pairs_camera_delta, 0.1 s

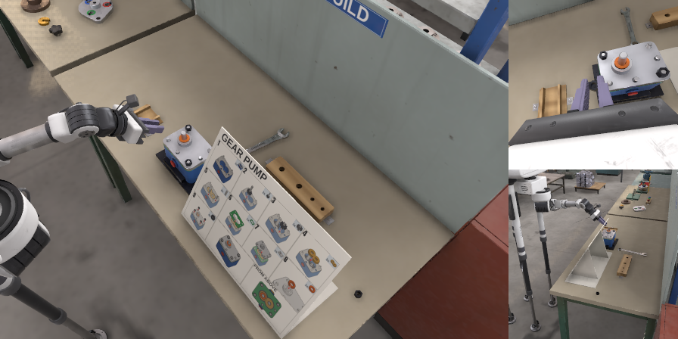R -274 -121 1129, 58 -3 82, 64 64 -43, 16. Base. Camera 998, 3 -57 -82

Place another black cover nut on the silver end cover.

position x=+6 y=+24 z=-15 rotation rx=-0.3 ry=+0.2 rz=+0.3 grip=-5 | base forward=+0 left=+0 turn_left=+0.0
